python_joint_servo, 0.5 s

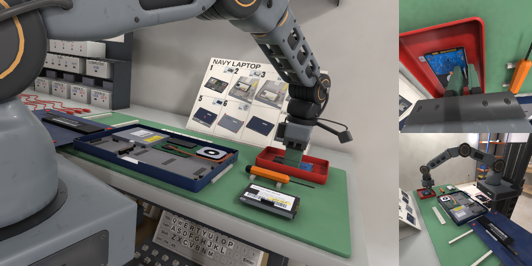R joints 13 63 58 0 59 -114, 648 -134 34, 0 0 -100, -98 -19 0, 13. Torso joints 540. Base. Camera -6 -317 257, 78 57 -27, 62 -78 12
arm.servo_j([0.224, 1.098, 1.013, 0.003, 1.027, -1.989])
arm.gripper.move(0.013)
torso.move(0.540)
base.move(0.000, 0.000, 0.000)

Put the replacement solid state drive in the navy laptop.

arm.servo_j([0.232, 1.002, 1.103, 0.004, 1.033, -1.997])
arm.gripper.move(0.014)
